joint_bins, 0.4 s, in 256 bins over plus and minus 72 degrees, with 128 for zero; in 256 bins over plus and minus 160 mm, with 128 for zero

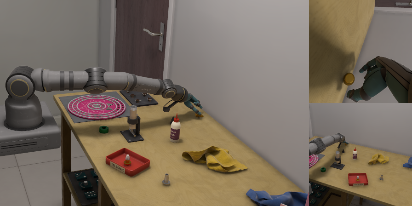R joints 20 83 47 35 -25 13 -88, 797 -38 832, 67 -40 -63, 54 84 5, 34, tips 12 7 104, 12 72 106, 5 36 63. Torso joints 487. Base. Camera -148 -1574 1618, 39 83 -39, 91 -40 7

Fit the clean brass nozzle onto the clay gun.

127 132 130 125 128 127 125 108 128 128 128 128 128 128 128 128 128 128 128 128 128
